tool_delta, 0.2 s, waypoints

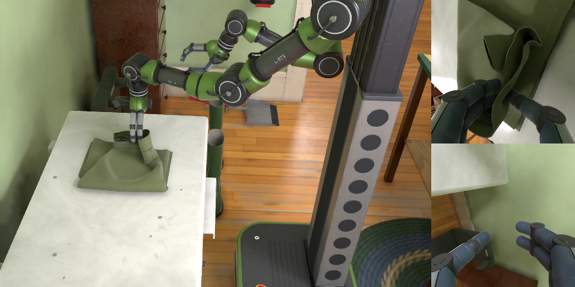R -63 896 1627, -88 47 8, -47 -88 4, 35, tips 0 -27 145, 12 26 146, -12 25 146. L -215 1017 1325, -1 80 -60, 1 60 80, 2, tips 0 8 143, 12 -11 146, -12 -11 146. Base. Camera 1929, 2 61 79, 100 -4 0

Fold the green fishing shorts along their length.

R500500500t500499500i500501500m500500500 L499510504502501500498t500489495i500512495m500512495 B500500500
